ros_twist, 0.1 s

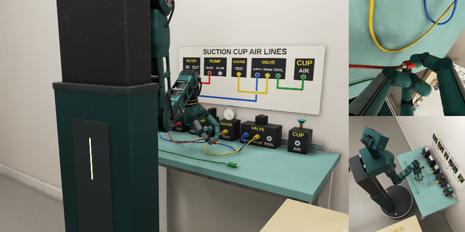R 355 -66 53, -8 -63 -77, -28 -73 62, 24, tips 0 29 107, 14 8 151, -14 8 151. Base. Camera -672 -518 376, 84 50 -20, 51 -86 0

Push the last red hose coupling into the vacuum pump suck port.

twist: {linear: {x: 0.081, y: 0.097, z: 0.054}, angular: {x: -0.06, y: -0.21, z: 0.87}}
gripper: {position: 0.009}
thumb: {thumb_x: 0.000, thumb_y: 0.000, thumb_z: 0.000}
index: {index_x: 0.000, index_y: 0.000, index_z: 0.000}
middle: {middle_x: 0.000, middle_y: 0.000, middle_z: 0.000}
cmd_vel: {linear: {x: 0.000, y: 0.000}, angular: {z: 0.00}}
